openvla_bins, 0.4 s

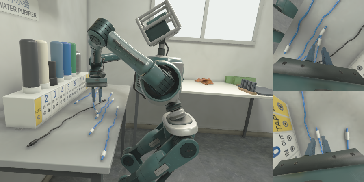R -307 -47 1395, -6 88 48, 100 5 4, 22. L -215 49 972, 3 100 1, -93 3 -37, 22. Base. Camera 363, 7 -97 -23

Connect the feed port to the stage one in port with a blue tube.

125 153 140 128 128 128 51 127 159 125 128 128 128 52 128 128 128
